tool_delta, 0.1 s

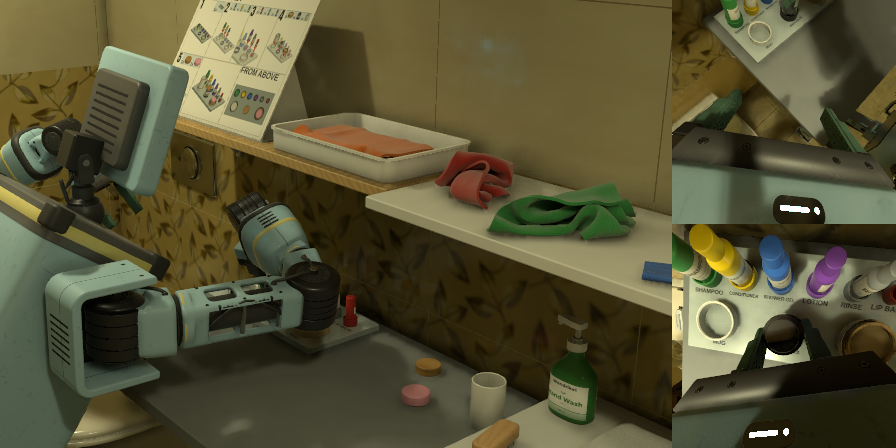R -125 762 1880, 22 90 37, 86 0 -51, 47. L -455 627 1953, 59 79 -17, -27 0 -96, 110. Base. Camera 832, 0 31 95, 100 0 0

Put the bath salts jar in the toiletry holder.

R498501503500500500494 L500500500 B500500500
